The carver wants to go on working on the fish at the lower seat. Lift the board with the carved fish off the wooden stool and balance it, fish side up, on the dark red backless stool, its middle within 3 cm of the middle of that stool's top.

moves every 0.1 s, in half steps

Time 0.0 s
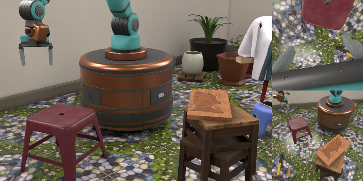C518 R394586610500600500600500500110

R502496501500500500460
R512498504502500501460
R527500510504498501460
R551506519507496500471
R571508529513494500500
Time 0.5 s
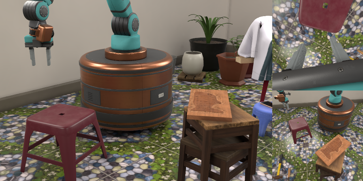C518 R398587611500600502600500501056

R597512538517492500500
R616516545520488503500
R628518549522486504500
R631518552524486505500
R633518550522484507500
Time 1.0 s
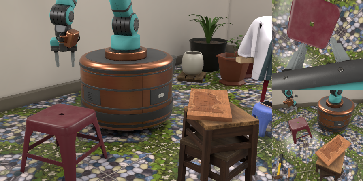C518 R425591622496598519599502511056

R633520550524482508500
R633520550523480510500
R633520550523478512500
R631518549521476516500
R629518548521474518500
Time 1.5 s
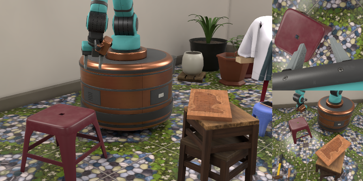C518 R454596633481593533596509528056

R629520548518472519500
R629520545517470520500
R629520542516468522500
R627520541514466525500
R625520540510464527500
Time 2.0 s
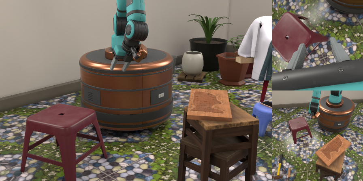C518 R482601642457583536583521552056

R627520538507462528500
R625520534504462528500
R622520532501462528500
R618520529497460530500
R618520526493460530500
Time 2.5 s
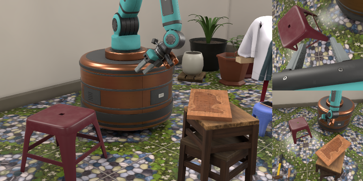C518 R506605649433570522560535572056

R615520524490460527500
R612520522486460525500
R608518519482460524500
R610518517479460522500
R608518516476460519500
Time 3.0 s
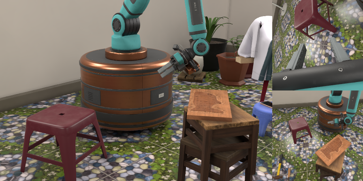C518 R533610654417554488524555580056

R605520514474460518500
R603520513471462516500
R601520509470462513500
R598518509468462509500
R595518507466462505500
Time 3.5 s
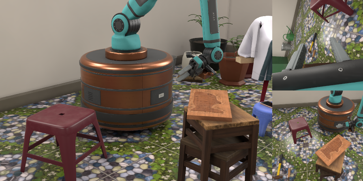C518 R556615657420538453495573568056

R594518505465462504500
R590518503464464501500
R584518501464464498500
R580518497465464494500
R574520495464464491500
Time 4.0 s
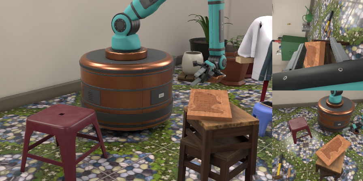C518 R576619657438522425481589542056

R568520493465464486500
R560518490466464485500
R552518487467464480500
R546518482468464479500
R537518481472464477500
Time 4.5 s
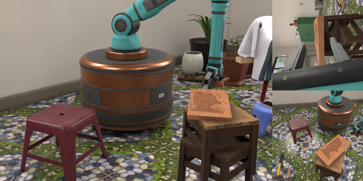C518 R588624654462508408486598514056

R526516479477468478500
R516512479481472478500
R509508482486480482500
R504506485490484487500
R499502492493490492500
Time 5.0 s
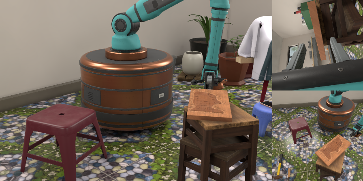C518 R592627650479500402499600501056

hold
hold
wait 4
R499494502
hold
hold
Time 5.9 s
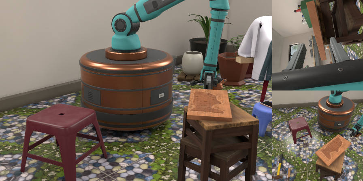C518 R591627650481500402499600500056

hold
R500498497500500500496
R496498485
R493500470500500500497
R489500449
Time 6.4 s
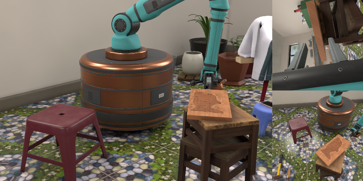C518 R591627648481500402499600500048

R487500435500500500497
R484500428
R486498429500500500496
R487498440
R489496452498500499497
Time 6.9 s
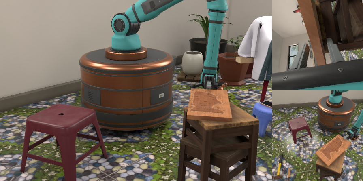C518 R588627633480500402499600500041

R491496468
R496496482
R499496492
hold
hold
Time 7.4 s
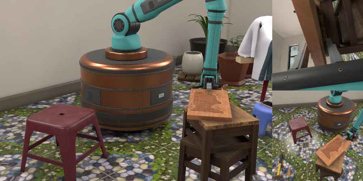C518 R587627628480499402500600499038

R499498502500500500462
hold
hold
hold
R500496500500500500500
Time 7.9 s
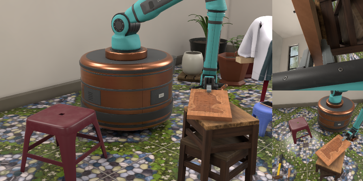C518 R587627628480500402500600500018

R500490500
R500484500
R499472502
R499462502
R499454502
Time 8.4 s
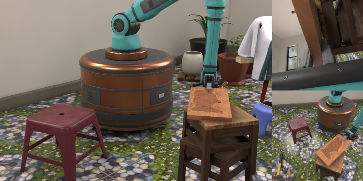C518 R587625629480503402500600503018

R500452500
R498458499489500502500
R500466500
hold
hold
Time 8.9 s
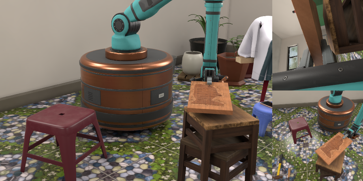C518 R587618629481502402500600502018

R500492500490500503500
R498492499489500502500
R498492499489500502500
hold
R499492502
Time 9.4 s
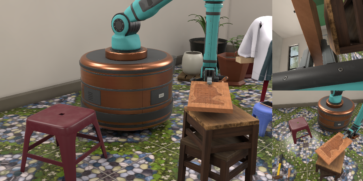C518 R587617628481501402500600501018

hold
R499492502490500503500
R491492498
R477492498492502501500
R455494493493506500500
R432492491492510501500
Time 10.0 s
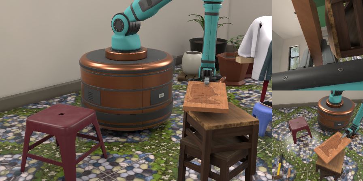C518 R582617628479500402500600500018

R408492486492512501500
R388494483493514502500
R376492482492516501500
R369492481492520501500
R367494480492522501500
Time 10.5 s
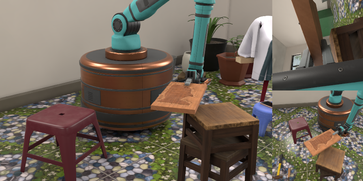C518 R557617623467499406500600499018

R366494482494524501500
R366494482493526502500
R366494484493528502500
R366494484493532502500
R366494484493534502500
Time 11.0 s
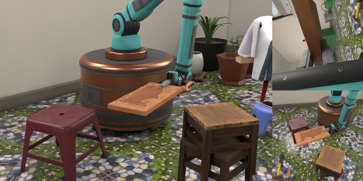C518 R528618619447500415501600500018

R366494484493536502500
R366496484492536504500
R368498486492540504500
R370500487495542504500
R376500489495542504500
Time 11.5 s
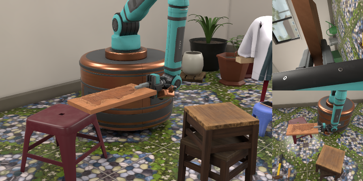C518 R498619616423501436502600499018

R382500491495542504500
R390502493494542505500
R396504495496544505500
R404504495496544505500
R408506496496544505500
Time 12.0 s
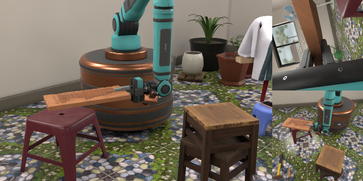C518 R477620614407501463502600498018

R414508495495542506500
R420510497498542506500
R424514498498542506500
R428516499498542506500
R433518499498542506500
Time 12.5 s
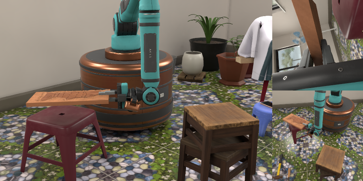C518 R457625614400502501502600497018

R438522499499542504500
R443528499501542506500
R447534500501542506500
R453542502502540507500
R460552503501538506500
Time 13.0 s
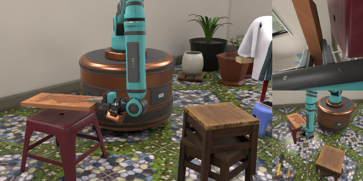C518 R446633614406504535502600496018

R469558502502528507500
R480560500502514507500
R488552499
R496542499
R499530502
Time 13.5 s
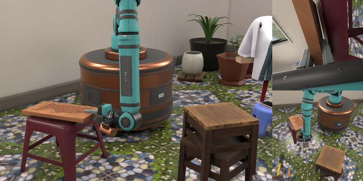C518 R442646614410504544502600495018

R500522503
R500514500505500506500
R500508500
R500504500
hold
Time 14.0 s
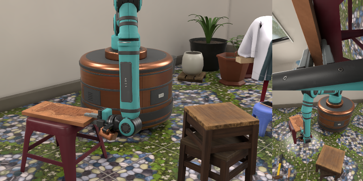C518 R442649614410500544499600499018

hold
hold
R500496500495500504500
hold
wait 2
R500498500501500498530
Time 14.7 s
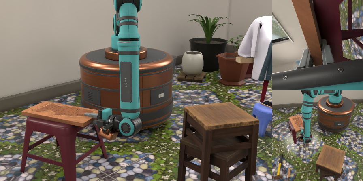C518 R442649614410500544499600499018

hold
hold
R500498503499500502500
hold
R507500498500500500500
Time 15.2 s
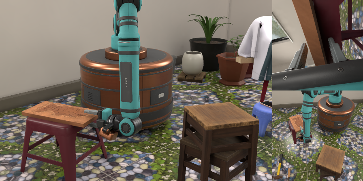C518 R442649614410500544500600499048

R519500492500500497500
R540500480498500493500
R560500470494500488500
R575492461492500484500
R584482458490500480500
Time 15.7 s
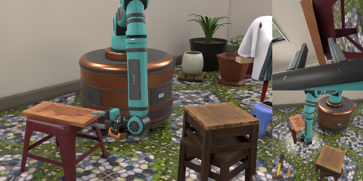C518 R453649608410508544507600496048

R579468462486500472500
R567458468482500467500
R548454476482500464500
R535454484484500465500
R524460488486500472500
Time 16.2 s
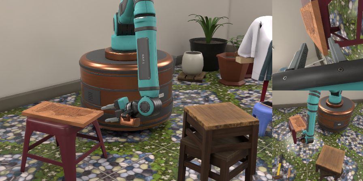C518 R466641602415534541531594485048

R516468492488502479500
R508480496492502487500
hold
hold
hold
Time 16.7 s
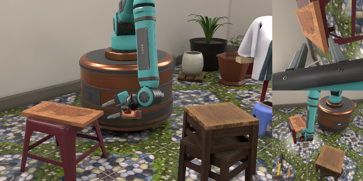C518 R468638601419542540538591481048

hold
hold
hold
hold
hold
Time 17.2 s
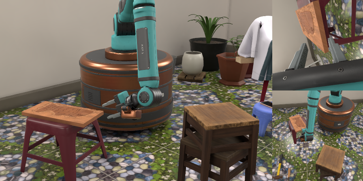C518 R468638601419542540538591481048

hold
hold
hold
hold
hold
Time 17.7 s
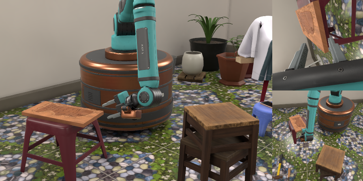C518 R467638601419542540538591481048

done
